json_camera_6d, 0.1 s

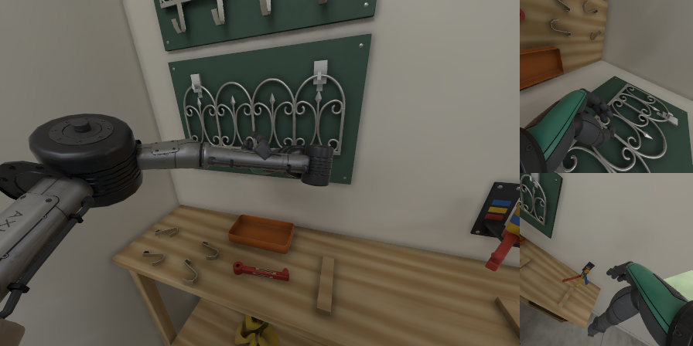R 434 -153 36, 7 91 41, 34 -41 85, 96, tips 15 -12 123, 21 106 124, 4 106 125, -13 107 122, -28 104 102. L -23 -86 519, -31 -72 62, 51 -68 -53, 14, tips 15 -31 124, 24 -60 125, 6 -61 125, -10 -40 66, -21 -39 60. Base. Head 21 14. Camera 468, -7 -91 -41
{"right": {"position": [0.434, -0.153, 0.036], "rotation": [-0.936, -0.084, 0.341, 0.344, -0.409, 0.845], "gripper": 0.096, "thumb": [0.015, -0.012, 0.123], "index": [0.021, 0.106, 0.124], "middle": [0.004, 0.106, 0.125], "ring": [-0.013, 0.107, 0.122], "little": [-0.028, 0.104, 0.102]}, "left": {"position": [-0.023, -0.086, 0.519], "rotation": [-0.804, -0.149, -0.575, 0.507, -0.677, -0.534], "gripper": 0.014, "thumb": [0.015, -0.031, 0.124], "index": [0.024, -0.060, 0.125], "middle": [0.006, -0.061, 0.125], "ring": [-0.010, -0.040, 0.066], "little": [-0.021, -0.039, 0.060]}, "base": [0.000, 0.000, 0.000], "head": [0.358, 0.243]}

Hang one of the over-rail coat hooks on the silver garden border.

{"right": {"position": [0.434, -0.153, 0.036], "rotation": [-0.936, -0.084, 0.341, 0.344, -0.409, 0.845], "gripper": 0.096, "thumb": [0.015, -0.012, 0.123], "index": [0.021, 0.106, 0.124], "middle": [0.004, 0.106, 0.125], "ring": [-0.013, 0.107, 0.122], "little": [-0.028, 0.104, 0.102]}, "left": {"position": [-0.028, -0.072, 0.523], "rotation": [-0.808, 0.072, -0.584, 0.349, -0.740, -0.575], "gripper": 0.012, "thumb": [0.015, -0.034, 0.124], "index": [0.024, -0.059, 0.125], "middle": [0.006, -0.059, 0.125], "ring": [-0.010, -0.041, 0.065], "little": [-0.021, -0.039, 0.059]}, "base": [0.000, 0.000, 0.000], "head": [0.358, 0.241]}
